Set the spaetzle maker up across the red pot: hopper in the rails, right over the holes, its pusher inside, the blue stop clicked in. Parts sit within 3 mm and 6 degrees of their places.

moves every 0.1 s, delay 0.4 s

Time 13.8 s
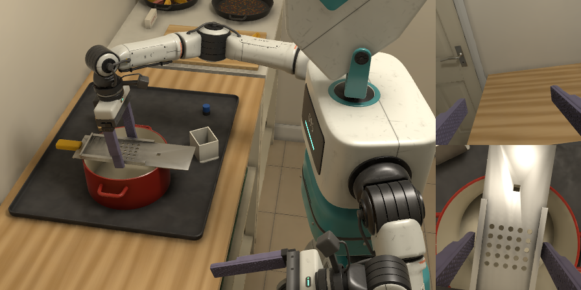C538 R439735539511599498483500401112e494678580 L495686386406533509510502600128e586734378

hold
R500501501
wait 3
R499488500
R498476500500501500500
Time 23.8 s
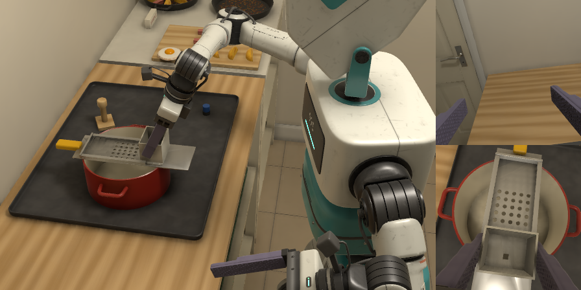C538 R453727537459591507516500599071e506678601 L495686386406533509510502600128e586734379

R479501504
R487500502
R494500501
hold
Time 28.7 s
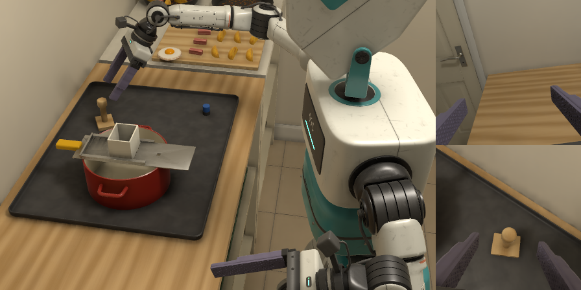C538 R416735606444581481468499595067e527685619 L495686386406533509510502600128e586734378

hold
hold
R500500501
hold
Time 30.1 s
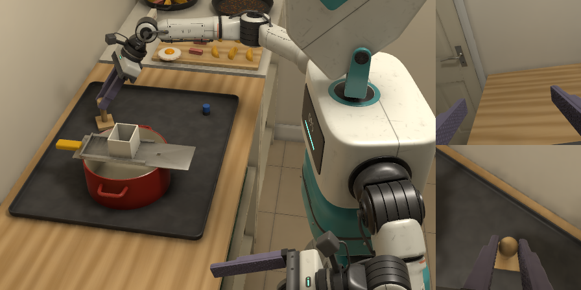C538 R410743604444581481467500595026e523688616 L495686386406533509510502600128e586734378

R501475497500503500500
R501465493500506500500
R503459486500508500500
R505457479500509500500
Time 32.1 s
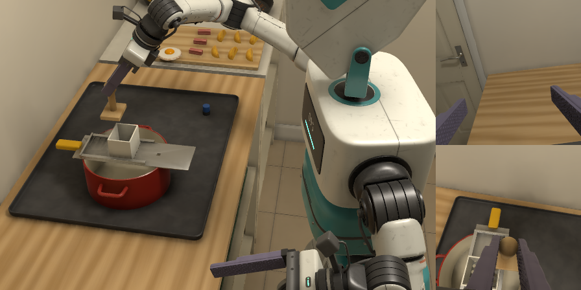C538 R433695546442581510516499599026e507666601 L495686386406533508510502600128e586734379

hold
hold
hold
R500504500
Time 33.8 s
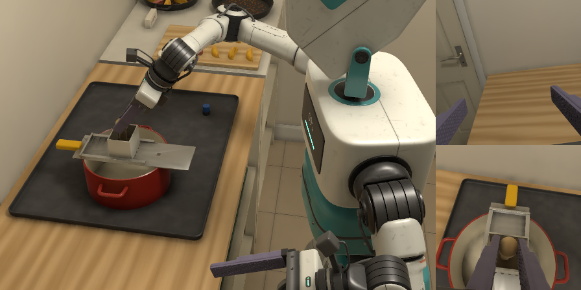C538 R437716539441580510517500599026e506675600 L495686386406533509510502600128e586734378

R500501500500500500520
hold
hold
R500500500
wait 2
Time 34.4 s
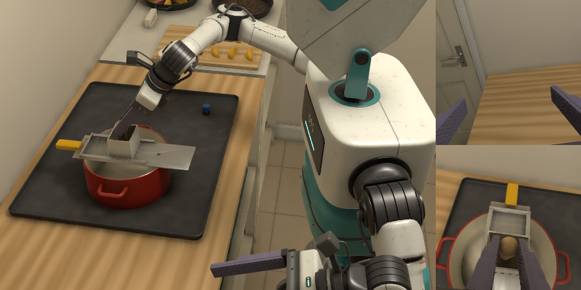C538 R437716539441580510517500599034e506674600 L495686386406533509510502600128e586734378

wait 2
R507490499
R515480499
R522475505500500499500
R527477514500499498500
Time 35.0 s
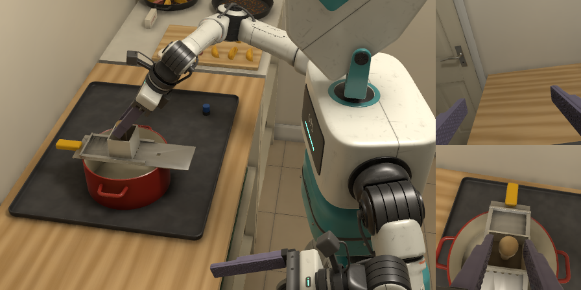C538 R437716539441580510517500599046e506674600 L495686386406533509510502600128e586734378

R532482525500499497500
R535488534499500496500
R536494538499500495500
R535500540499499494500
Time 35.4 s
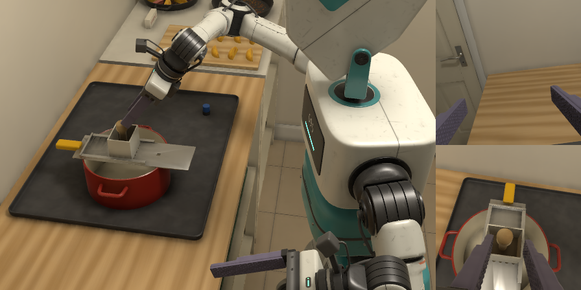C538 R446706542442581510516500599046e509671604 L495686386406533509510502600128e586734378

R533505542499499495500
R531509542500500496500
R530513542
R529516542500500498500
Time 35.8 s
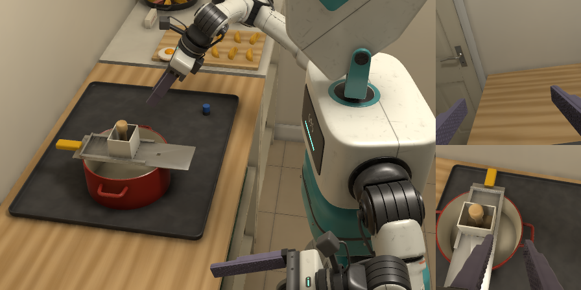C538 R461703558447585508515500599046e525672618 L495686386406533509510502600128e586734378

R527519541
R525522540
R524525540
R523526540e563507495 Le500500501
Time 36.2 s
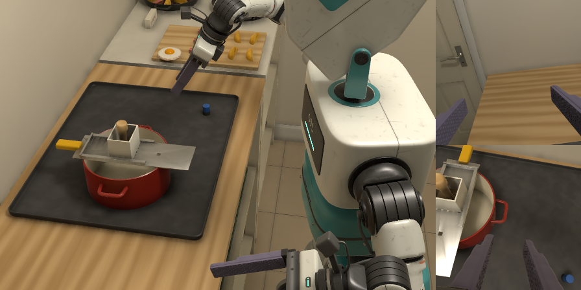C538 R472707575450586508515500599046e542675626 L495686386406533509510502600128e586734378

R522529539
R520531537
R519533536
R517534534e535503485
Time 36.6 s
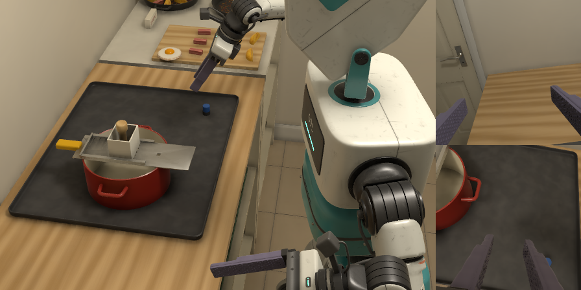C538 R484719595451587507515500599046e579679630 L495686386406533509510502600128e586734378

R512530528
R508524520
R504514511
hold
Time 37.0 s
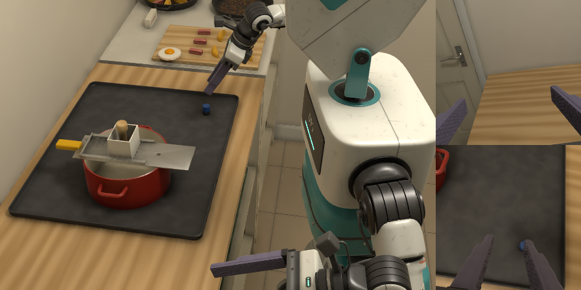C538 R492733611451587507515500599046e598680624 L495686386406533509510502600128e586734378

hold
hold
R494511502500500500494
R488522505500501500500
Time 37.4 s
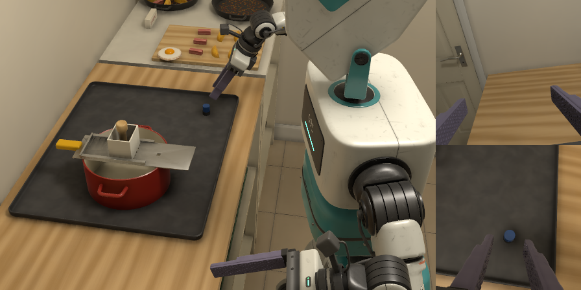C538 R494740617451587507515500599046e602680622 L495686386406533509510502600128e586734378

R484528505
R484528503
R487522502
R492515501
hold
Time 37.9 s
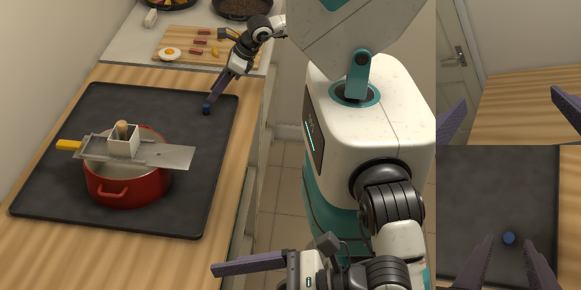C538 R492745617451587508515500599040e599680624 L495686386406533509510502600128e586734378

R499501500
hold
hold
R500500500500500500460
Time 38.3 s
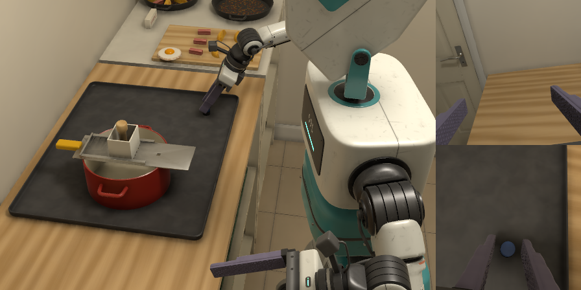C538 R486755618451587508516500599040e591680627 L495686386406533509510502600128e586734378

hold
hold
hold
hold
hold
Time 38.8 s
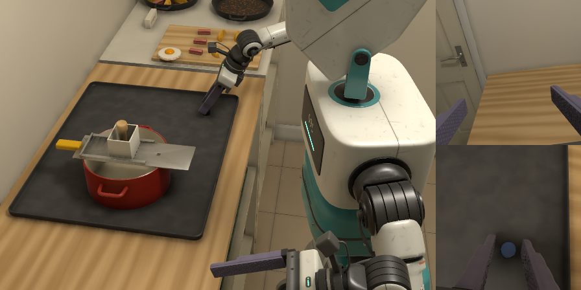C538 R486755618451587508516500599039e591680627 L495686386406533509510502600128e586734378

R500499501
R500493501e503505498
R500485499e504503499
R497474494
R494466488
R489461477
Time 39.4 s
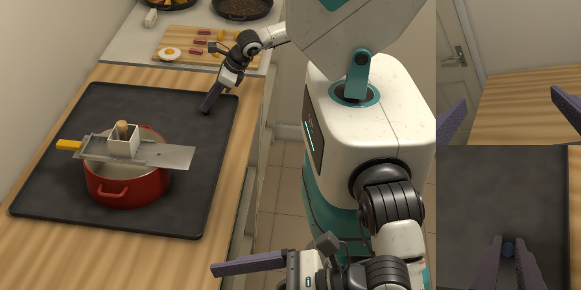C538 R486755618451587508516500599020e591680627 L495686386406533509510502600128e586734378

R486462468
R483467462
R482473458
R481478455
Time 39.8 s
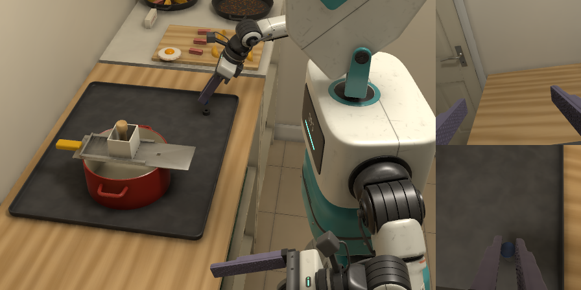C538 R484742615451587508516500599020e589680627 L495686386406533508510502600128e586734378

R481481453
R482485451
R482489450
R482493450e439491488 Le499500500
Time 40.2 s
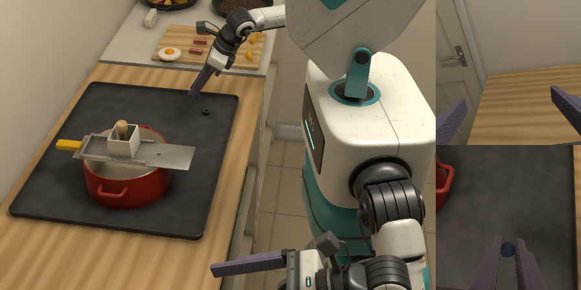C538 R478729600451587508516500599020e577680630 L495686386406533508510502600128e586734378

R482497449
R483499449
R484502448
R484505448
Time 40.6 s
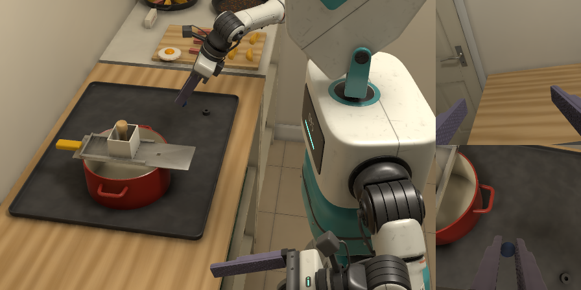C538 R469722575451587508516500599020e545676627 L495686386406533508510502600128e586734378

R485508450e453496464
R488510458e464498468
R492509469e475500474
R496506484
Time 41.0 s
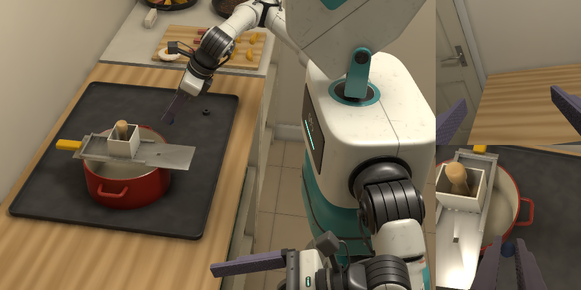C538 R462722553451587508516500599020e520674614 L495686386406533508510502600128e586734378

R499502495
hold
hold
R500503501500501500500
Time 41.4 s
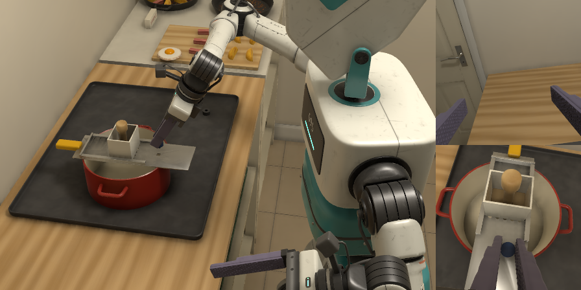C538 R458726536451587509516499599020e508673603 L495686386406533508510502600128e586734378

R500507501
R500508500
R500507500
R500508500
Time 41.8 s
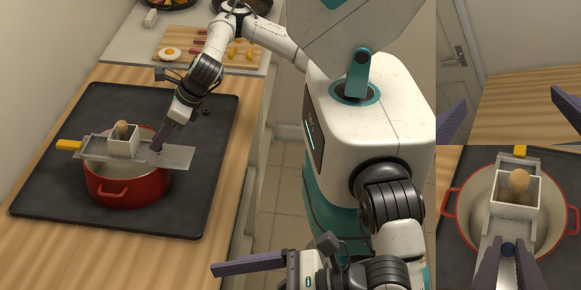C538 R458726536451587508516500599020e508673603 L495686386406533509510502600128e586734378

R501510500
R501514500
R501518500
R501520500
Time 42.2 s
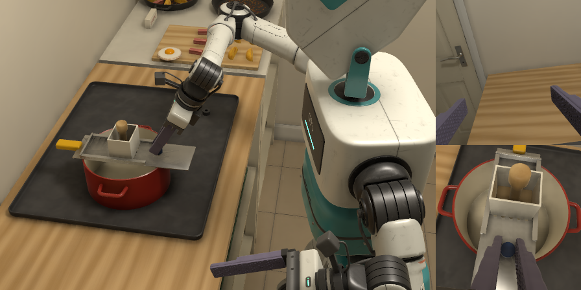C538 R458729536451587508517500599020e508675603 L495686386406533509510502600128e586734378

R502522500
hold
R502520500
hold
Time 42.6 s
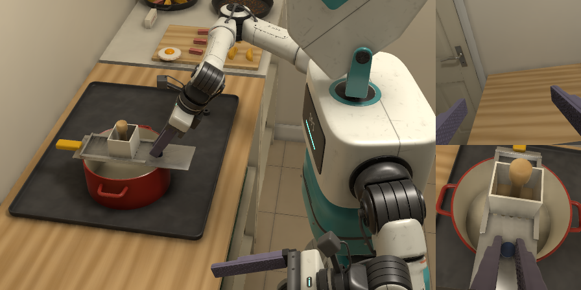C538 R458731536449585509517500599020e508676603 L496685386406532509510502600128e586734379

hold
R502515500
R501511500
R501506500
R501501500
R501498500
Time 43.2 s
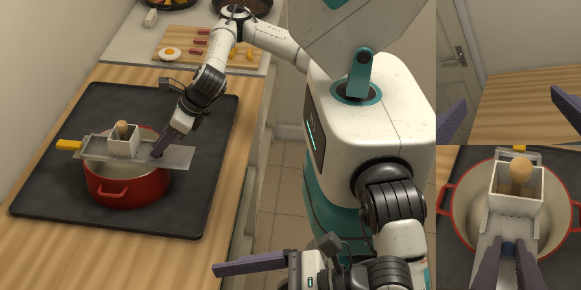C538 R458732536448585509517500599020e508677603 L496686386406532509510502600128e586734379

R500496500
hold
R500499500
R500501500
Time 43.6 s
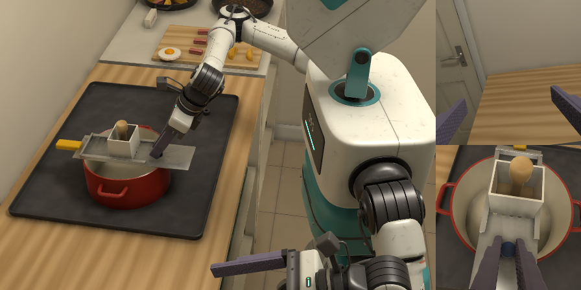C538 R458732536450586508517500599020e508676603 L495686386406533508510502600128e586734378

R500503500
hold
R500501500
hold
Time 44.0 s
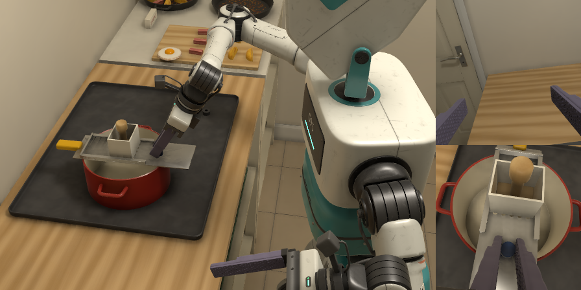C538 R458732536451587508517500599020e508676603 L495686386406533509510502600128e586734378

hold
R500501500500500500514
hold
hold
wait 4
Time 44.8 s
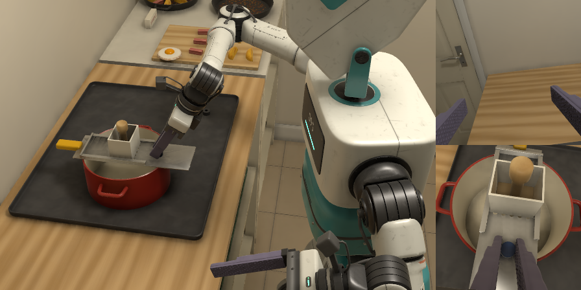C538 R458732536450586508517500599020e508677603 L495686386406533509510502600128e586734378

hold
R506490499
R512479498
R515472497e501483499
R516472497
R518469497
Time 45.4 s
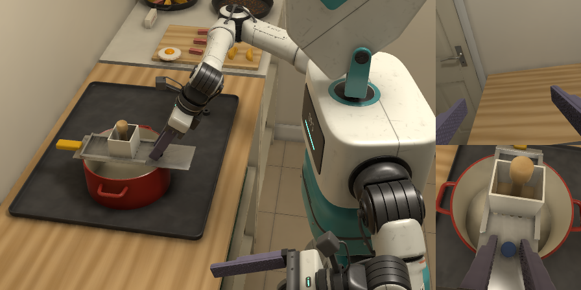C538 R458732536451587508517500599034e508676603 L495686386406533509510502600128e586734378

R519467496
R516472497
R511480498e502483497
R506490499e502487498
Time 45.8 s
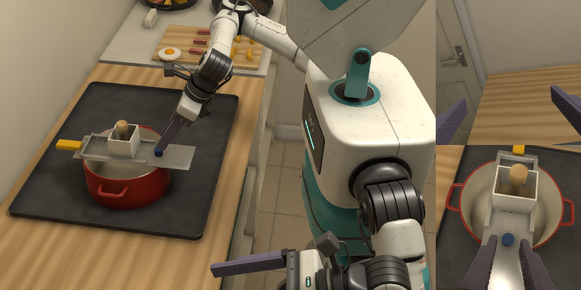C538 R464721535450586508517500599034e508671603 L495686386406533509510502600128e586734378

hold
hold
hold
hold
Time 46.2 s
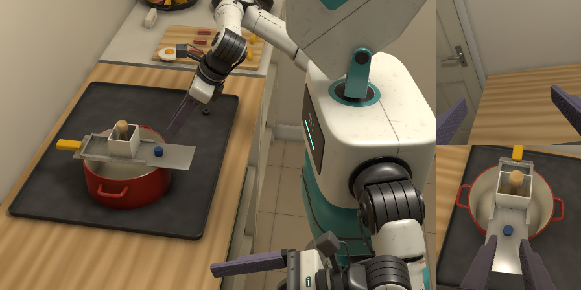C538 R471709534450586508517500599034e509663602 L495686386406533509510502600128e586734378

hold
hold
hold
hold
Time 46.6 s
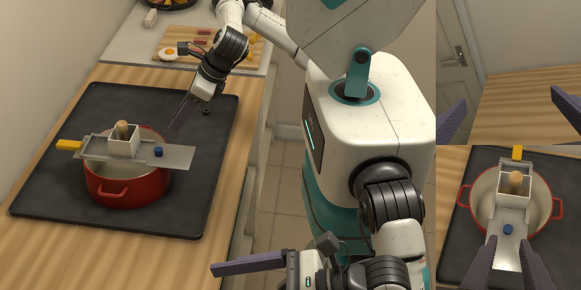C538 R472709534451587508517500599034e509662602 L495686386406533509510502600128e586734379

hold
hold
hold
hold
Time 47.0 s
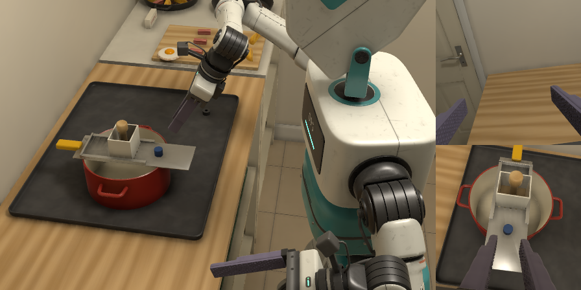C538 R472709534451587508517500599034e509662602 L495686386406533509510502600128e586734379

hold
hold
hold
hold
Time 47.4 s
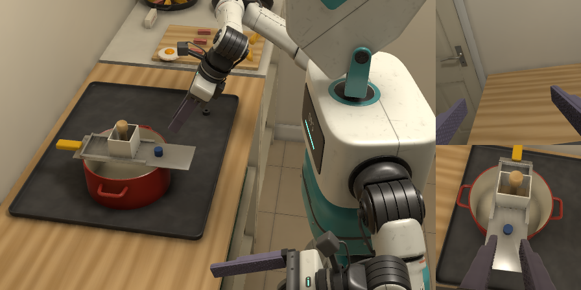C538 R472709534451587508517500599034e509662602 L495686386406533509510502600128e586734379

done
